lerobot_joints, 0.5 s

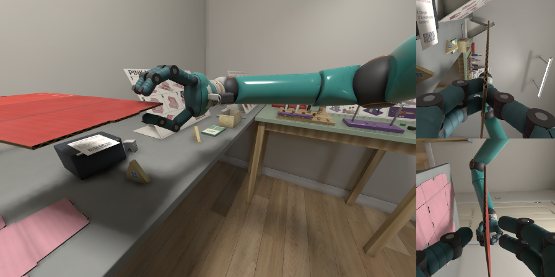R joints 40 62 -34 95 -23 68 86, 412 -133 1004, -16 99 -1, -3 0 100, 28, tips 0 -23 145, 12 22 146, -12 22 146. L joints 39 41 -14 91 -55 58 -71, 519 98 1012, 17 -98 -3, -1 -3 100, 0, tips 0 6 145, 12 -8 147, -12 -8 146. Torso joints 466. Base. Head -40 25. Camera 178 -59 1048, 69 -58 -42, -65 -76 0
{"right_j1.pos": 40.3, "right_j2.pos": 61.9, "right_j3.pos": -34.0, "right_j4.pos": 95.3, "right_j5.pos": -23.3, "right_j6.pos": 67.6, "right_j7.pos": 85.7, "right_grip.pos": 22, "right_thumb_x.pos": 0.0, "right_thumb_y.pos": -23.2, "right_thumb_z.pos": 145.1, "right_index_x.pos": 11.5, "right_index_y.pos": 21.9, "right_index_z.pos": 146.3, "right_middle_x.pos": -11.5, "right_middle_y.pos": 22.0, "right_middle_z.pos": 146.0, "left_j1.pos": 39.0, "left_j2.pos": 41.4, "left_j3.pos": -14.0, "left_j4.pos": 91.3, "left_j5.pos": -55.2, "left_j6.pos": 58.4, "left_j7.pos": -70.9, "left_grip.pos": 0, "left_thumb_x.pos": 0.0, "left_thumb_y.pos": 6.0, "left_thumb_z.pos": 145.3, "left_index_x.pos": 11.5, "left_index_y.pos": -8.0, "left_index_z.pos": 146.6, "left_middle_x.pos": -11.5, "left_middle_y.pos": -8.3, "left_middle_z.pos": 145.8, "t1.pos": 466.4, "forward.pos": 0.0, "left.pos": 0.0, "turn_left.pos": 0.0, "pan.pos": -40.2, "tilt.pos": 25.1}

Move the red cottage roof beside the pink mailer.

{"right_j1.pos": 40.4, "right_j2.pos": 61.6, "right_j3.pos": -34.3, "right_j4.pos": 96.1, "right_j5.pos": -23.6, "right_j6.pos": 66.5, "right_j7.pos": 85.9, "right_grip.pos": 17, "right_thumb_x.pos": 0.0, "right_thumb_y.pos": -19.2, "right_thumb_z.pos": 145.1, "right_index_x.pos": 11.5, "right_index_y.pos": 17.9, "right_index_z.pos": 146.3, "right_middle_x.pos": -11.5, "right_middle_y.pos": 19.0, "right_middle_z.pos": 146.0, "left_j1.pos": 39.0, "left_j2.pos": 41.4, "left_j3.pos": -14.0, "left_j4.pos": 91.3, "left_j5.pos": -55.2, "left_j6.pos": 58.4, "left_j7.pos": -70.9, "left_grip.pos": 0, "left_thumb_x.pos": 0.0, "left_thumb_y.pos": -15.6, "left_thumb_z.pos": 132.8, "left_index_x.pos": 11.5, "left_index_y.pos": 10.3, "left_index_z.pos": 137.8, "left_middle_x.pos": -11.5, "left_middle_y.pos": 7.7, "left_middle_z.pos": 137.8, "t1.pos": 466.5, "forward.pos": 0.1, "left.pos": 0.2, "turn_left.pos": 0.0, "pan.pos": -40.2, "tilt.pos": 25.1}
